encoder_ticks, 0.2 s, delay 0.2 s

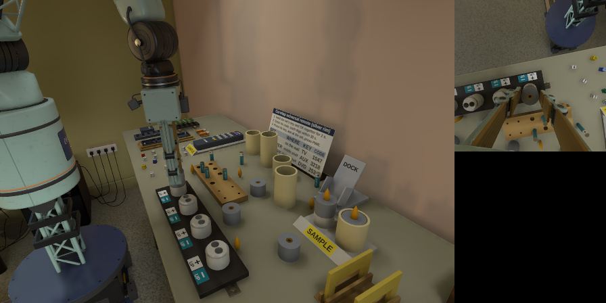R joints 50 43 120 0 16 -31, 452 -500 86, 0 0 -100, 33 94 0, 54. Torso joints 154. Base. Camera 324 -1138 430, 38 82 -42, 89 -44 -6
2615,2542,3416,2052,2234,1699,54,154,0,0,2048

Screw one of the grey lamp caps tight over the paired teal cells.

2615,2542,3416,2051,2234,1703,42,154,0,0,2048
